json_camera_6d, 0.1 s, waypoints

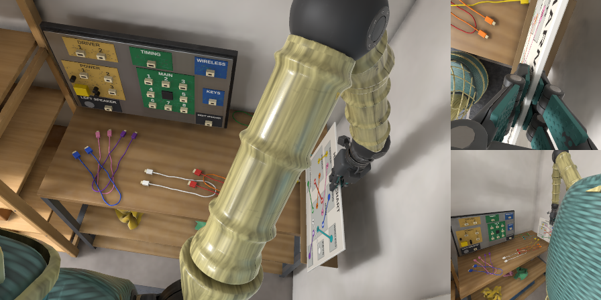R 335 97 1017, -9 51 86, 99 14 2, 5. Camera 1954, 8 -52 -85
{"arm": {"position": [0.335, 0.097, 1.017], "rotation": [0.112, -0.849, 0.517, 0.990, 0.143, 0.019], "gripper": 0.005}}

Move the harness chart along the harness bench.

{"arm": {"position": [0.337, 0.096, 1.014], "rotation": [0.116, -0.847, 0.518, 0.990, 0.142, 0.011], "gripper": 0.000}}
